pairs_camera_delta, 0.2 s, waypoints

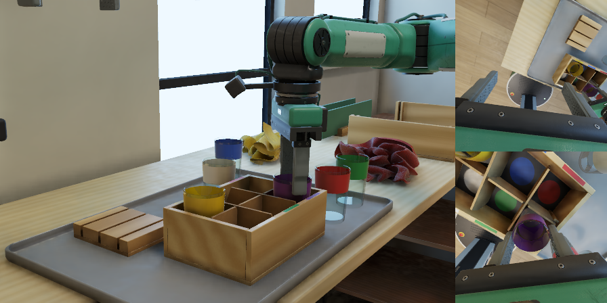R 100 44 816, -1 97 23, -16 -23 96, 58. L -151 -152 521, -1 97 23, 38 -21 90, 110. Base. Camera 331, 1 -97 -23

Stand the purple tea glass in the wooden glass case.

R: position x=+0 y=+1 z=+0 rotation rx=-0.1 ry=+0.0 rz=+0.0 grip=+16 | L: position x=+0 y=+0 z=+0 rotation rx=+0.0 ry=+0.0 rz=+0.0 | base forward=+0 left=+0 turn_left=+0.0
